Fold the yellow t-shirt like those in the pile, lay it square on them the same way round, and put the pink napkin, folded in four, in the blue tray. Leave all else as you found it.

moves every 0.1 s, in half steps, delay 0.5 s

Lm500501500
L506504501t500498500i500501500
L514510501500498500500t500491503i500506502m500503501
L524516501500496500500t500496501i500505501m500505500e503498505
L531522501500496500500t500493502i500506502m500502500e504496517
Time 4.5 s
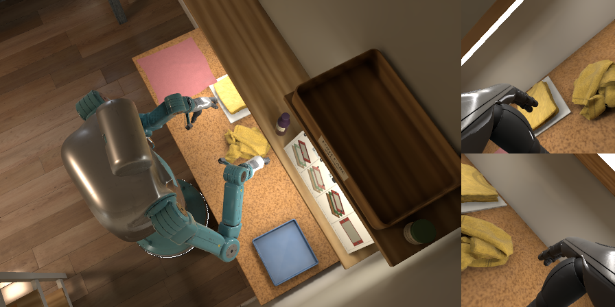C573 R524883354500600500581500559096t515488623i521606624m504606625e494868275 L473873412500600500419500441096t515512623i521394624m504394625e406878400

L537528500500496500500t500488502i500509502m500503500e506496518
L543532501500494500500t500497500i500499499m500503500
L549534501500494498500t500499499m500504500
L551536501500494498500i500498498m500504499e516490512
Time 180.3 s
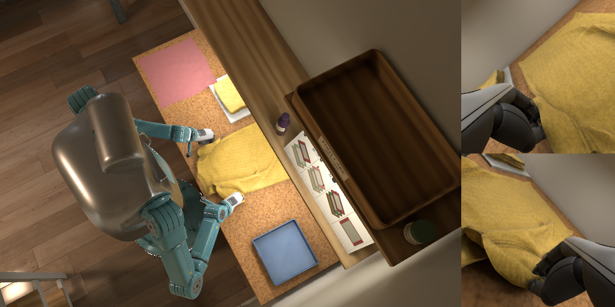C573 R503920325500600500579500561000t515544621i520556625m504554623e462852243 L473920395502600496412500453000t516456621i522443625m505447623e379869401

R500500498 Lm500503499
R503500495m501493498 L497498503
R506498491500498500500i497483493 L494496507500504500500
R511496486500496500500m501493497 L492496510500506500500i495518492m500504498
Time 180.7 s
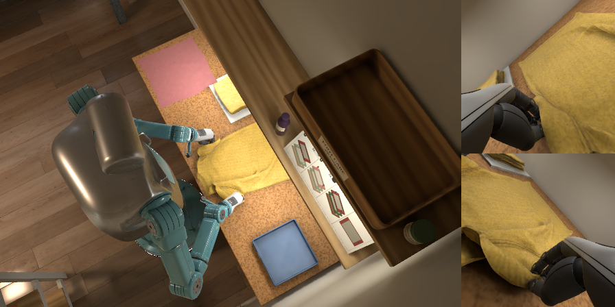C573 R503920325500600500579500561000t516544621i523555625m504553623e462852243 L474920395502600496412500453000t515453621i524445625m505450622e379869401

R515496481500494500500t502521490 L491496512500506500500
R517496477500494500500m501493496 L491494514500506500500
R518494475500494500500 L488494516500508500500t507482492
R520492476500492500500 L486494517500510500500
R520492476500492500500 L485492519500510500500
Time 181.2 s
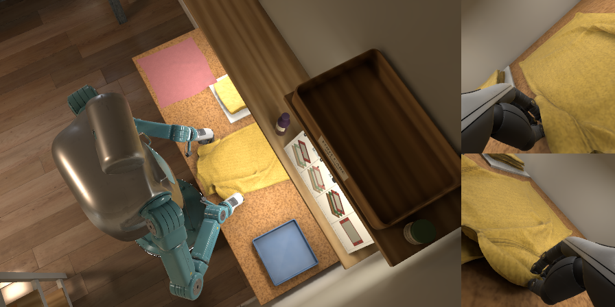C573 R504919324500600500579500562000t516544622i524555625m504553624e463851242 L473920396502600495411500454000t515453621i524445625m505450622e378869402

R520494474500494500500e529466480 L488492518500508500500t507481491
R518494475500494500500 L488494518500508500500i502520491
R517494477500494500500 L488496516500508500500
R515494481500494500500 L489496514500508500500
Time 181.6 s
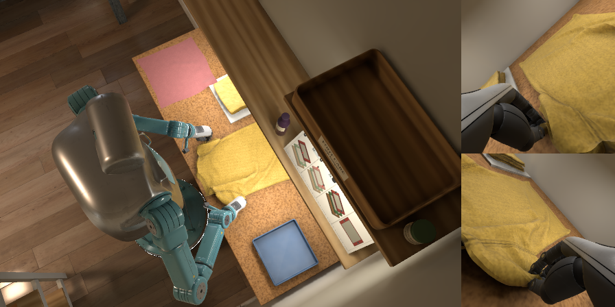C573 R507918320500600500576500565000t516544622i525554625m505553624e467847238 L471919399502600495409500459000t510453621i517443625m504448623e376868406

R512496484500496500500 L491496512500506500500i493514494
R511496488500496500500 L494496509500504500500i493511495
R506498491
Lt506484492i496514493m501507497
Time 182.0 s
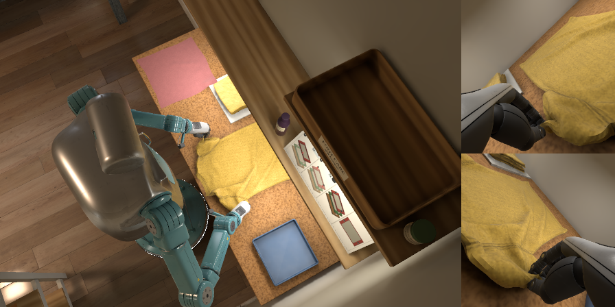C573 R511917314500600500572500569000t516544622i525554625m505553624e473840234 L468917403502600495406500465000t513454621i520444626m504449623e372866411

hold
hold
Li501516492
hold
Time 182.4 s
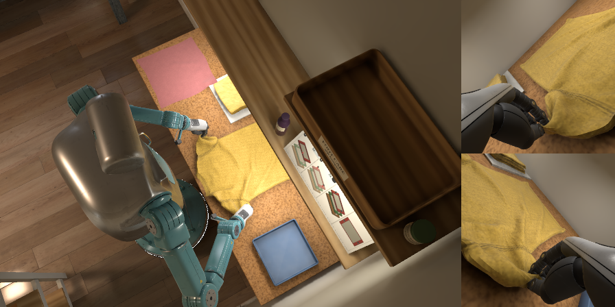C573 R514916311500600500570500572000t516544622i525554625m505553624e476835232 L466916405502600495405500469000t512450620i523449624m504447624e370864415

hold
Li496514493
Li494513494
Lt505484492
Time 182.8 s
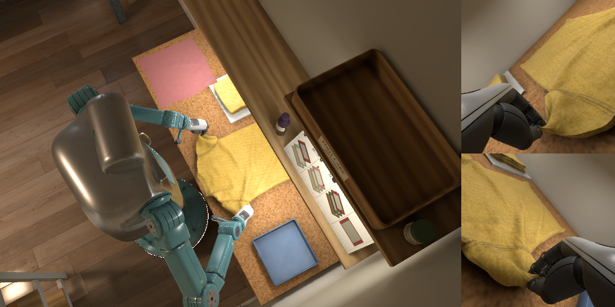C573 R514916310500600500570500572000t516544622i525554625m505553624e476834232 L466916405502600495405500469000t508450620i518447625m504445625e370864415

Lm500509496
Li500516493
hold
Li502517492
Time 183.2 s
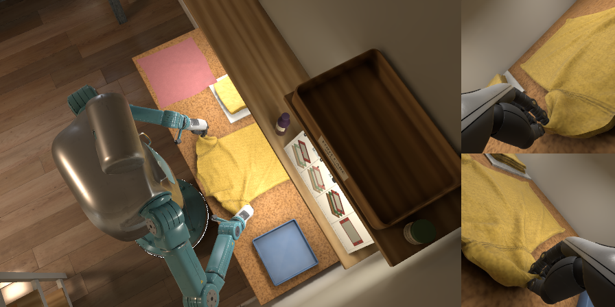C573 R514916311500600500570500572000t516544622i525554625m505553624e476834232 L466916405502600495405500469000t513450620i526450624m504446625e370864415

Lt510483492
hold
hold
hold
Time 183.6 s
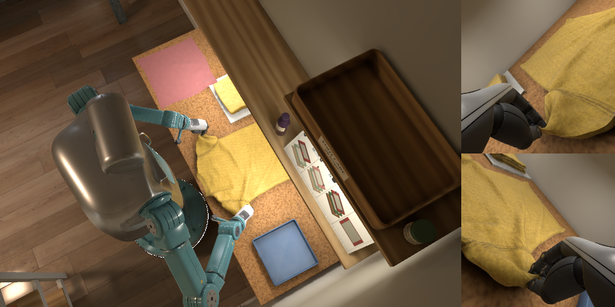C573 R514916311500600500570500572000t516544622i525554625m505553624e476834232 L466916405502600495405500469000t507450619i518448625m503444626e370864415

R499502496 L495502503
R498504491 L491504504
R497508487 L487506503
R495508487 L485506505
R493508484 L484506507
R495508485 L484508507
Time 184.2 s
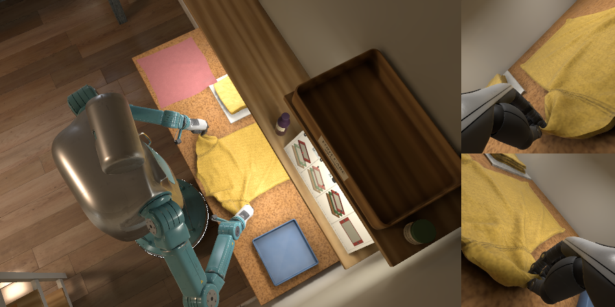C573 R514916311500600500570500572000t516544622i525554625m505553624e476834232 L466916405502600495405500469000t507450620i518448625m503445626e370864415

R497508485 L487506505
R496506489 L489504504
R497504493
hold
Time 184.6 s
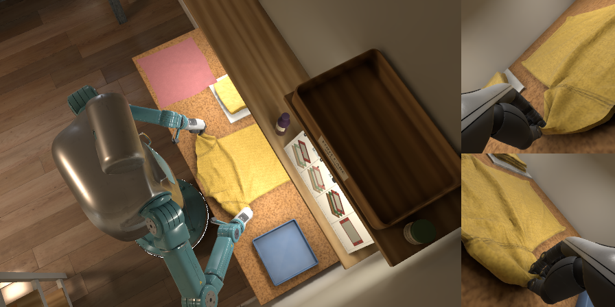C573 R514917308500600500569500572000t516544622i525554625m505553624e475834231 L463917406502600495405500469000t507450620i518448625m503445626e368864416

hold
hold
hold
R499500504 L501502496
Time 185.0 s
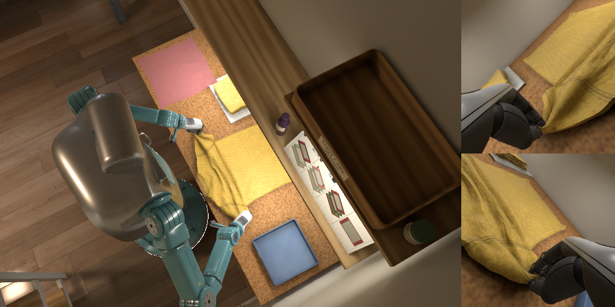C573 R513919305500600500570500572000t516545622i525554625m505553624e474833230 L460918407502600495405500469000t507450620i518448625m503445626e365863416

R498500510 L504502493
R497502512 L504502491
R498502510 L504500491
R499500506t501514494i496488495m499495498 L503500495
Rt500501500i497496498m499501500
Rt499492502i498503500m499505501
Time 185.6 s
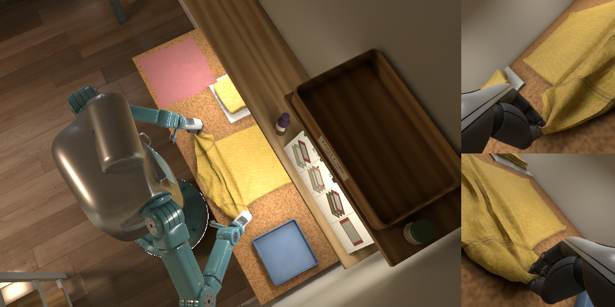C573 R513919306500600500569500572000t516544622i525554625m505553624e474833230 L461919407502600495405500469000t507450620i518448625m503445626e365863416

Rt499490502i498504500
Rt500490502i497504500m500505500
Ri498504500m500503500
Rt500495500i499505500m500504500
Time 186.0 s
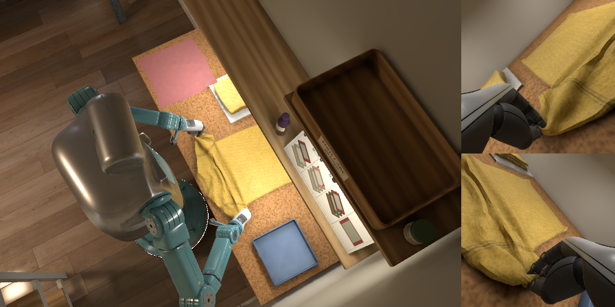C573 R512919307500600500569500572000t516544622i524554625m504553624e473835231 L461919405502600495405500469000t507450620i518448625m503445626e366864415

Rt500497500
hold
Rt500497500i500503500m500503500
Rt500496500i500504500m500504500
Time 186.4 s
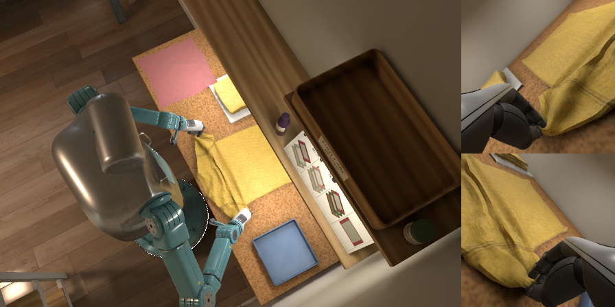C573 R512919307500600500570500572009t515535624i521558625m504559625e473835231 L461919405502600495405500469000t507450620i518448625m503445626e366864415

hold
hold
Rt500497500i500503500m500503500
Rt500496500i500504500m500504500
hold
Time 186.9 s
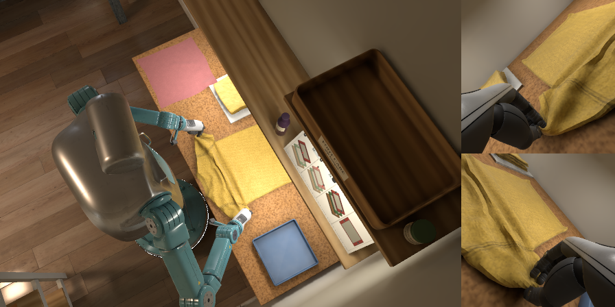C573 R512919307500600500570500572017t515531624i521563625m504562625e473835231 L461919405502600495405500469000t507450620i518448625m503445626e366864415

hold
hold
hold
R502490502t501499500m500501500
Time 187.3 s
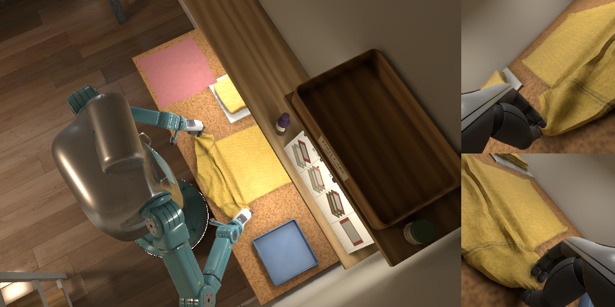C573 R512919307500600500569500572025t515527624i521567625m504567625e473835231 L461919405502600495405500469000t507450620i518448625m503445626e366864415

R502480502i500501500m500502500
R503470503
R505464505t500498500i500502500
R507458506
R507458508t500498500m500501500
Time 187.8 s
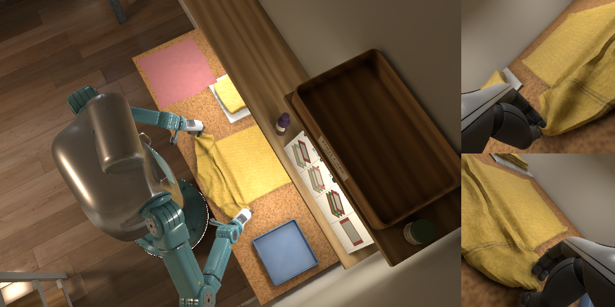C573 R512919307500600500570500572030t514524624i521570625m504569625e473835231 L461919405502600495405500469000t507450620i518448625m503445626e366864415

R508458520500496500500
R511456535500492498500t500498500i500502500m500502500
R512454550502490498500
R513454560502486498500t500498500m500502500
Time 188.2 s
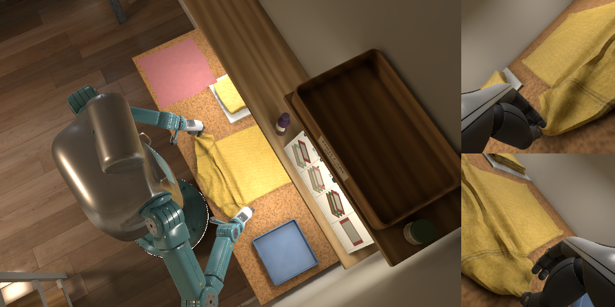C573 R513912308500600500570500572033t515523624i521571625m504571625e476831229 L461919405502600495405500469000t507450620i518448625m503445626e366864415

R513456569503484497500
R515456573505484497500t500498500i500502500m500502500
R514462575505484497500
R514468575504484499500
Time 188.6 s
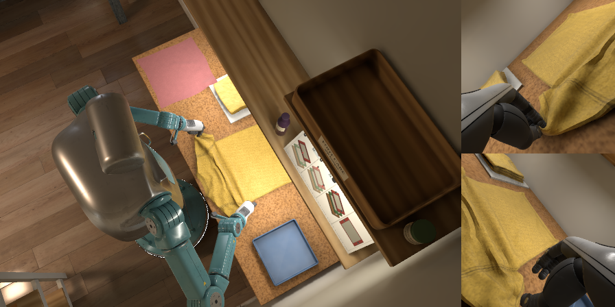C573 R515903314501600500567500574037t515521624i521573625m504573625e481827229 L461919405502600495405500469000t507450620i518448625m503445626e366864415

R514478575504484499500
R516486577505484497500
R515490581505484497500
R516490585505484497500
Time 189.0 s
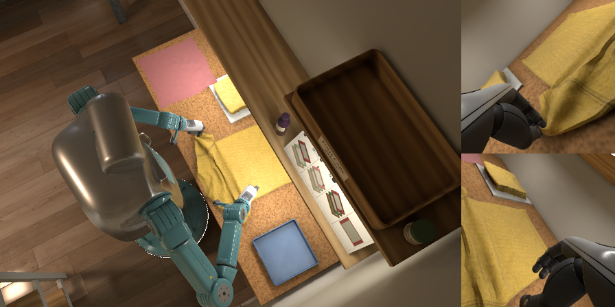C573 R518894328502600503558496581040t515519624i521574625m504575625e488831236 L461919405502600495405500469000t507450620i518448625m503445626e366864415

R517492590507484497500
R516492592507484497500
R516492592506484499500
R517492588506484499500t500499500
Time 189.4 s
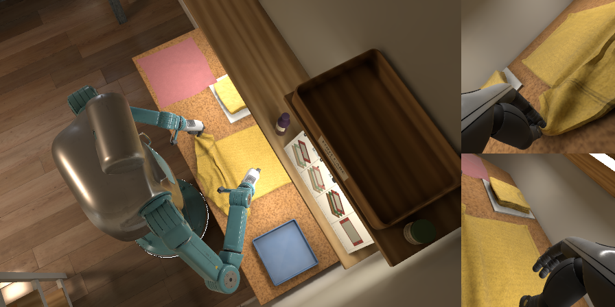C573 R521889345503600506548493587042t515519624i521575625m504575625e493840247 L461919405502600495405500469000t507450620i518448625m503445626e366864415

R516494584507486497500
R513494579505486497500
R511494572505488497500
R512494564505490497500i500501500m501501500
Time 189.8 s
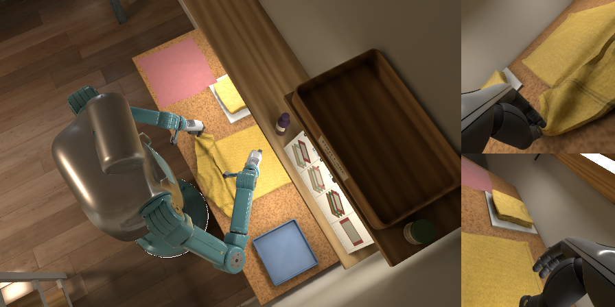C573 R524888364504599510537489592042t515519624i521575625m504575625e498847264 L461919405502600495405500469000t507450620i518448625m503445626e366864415

R509498551504490499500
R508498539
R503498521502496500500
hold
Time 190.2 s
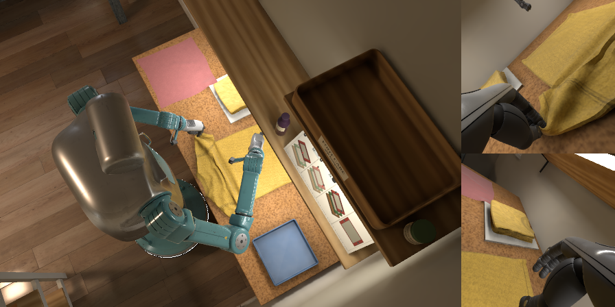C573 R527886381504599514527486595042t515518624i521575625m504575625e503848280 L461919405502600495405500469000t507450620i518448625m503445626e366864415

hold
hold
hold
hold
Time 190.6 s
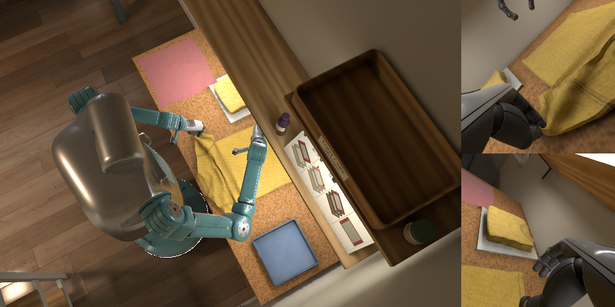C573 R529886392503599516521483596043t515518624i521576625m505576625e504848291 L461919405502600495405500469000t507450620i518448625m503445626e366864415

R500506500 Le502500509
R500512500e500512500 L500498500e502506511
R500522500e500524500 Le500516508
R500528500e500532500 Le500524508
R500532500e500538500 Le500530508
R500536500e500542500 Le502534509
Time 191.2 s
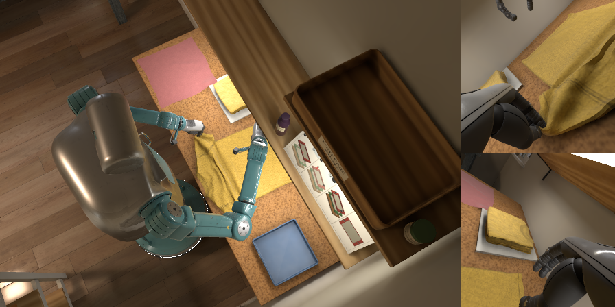C573 R529885392503599517521483596043t515518624i521576625m505576625e505848291 L461919405502600495405500469000t507450620i518448625m503445626e366864415

R500538500e502546500 Le502538511
R502540500e502548500 Le504540511
R502540500e502546500 Le506540510
R500538500e502542500 Le506536510
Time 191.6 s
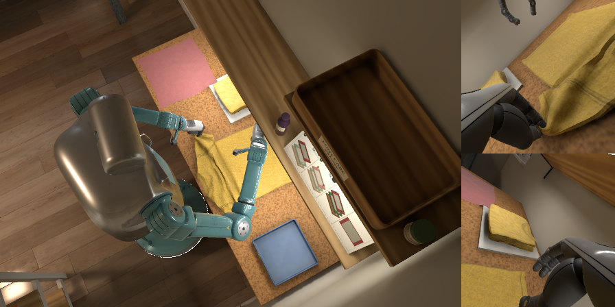C573 R529890392503599517521483596043t515518624i521576625m505576625e504852291 L461919405502600495405500469000t507450620i518448625m503445626e366866417

R500532500e502538498 L500500500e507532508
R500528498e502534498 Le507528508
R500520500e502526500 L500502500e505522505
R500512500e500518500 Le503516503
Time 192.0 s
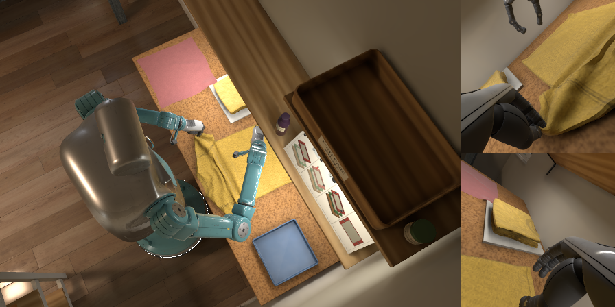C573 R529898392503599517521483596043t515518624i521576625m505576625e505861292 L461919405502600495405500469000t507450620i518448625m503445626e366874419

hold
hold
hold
hold
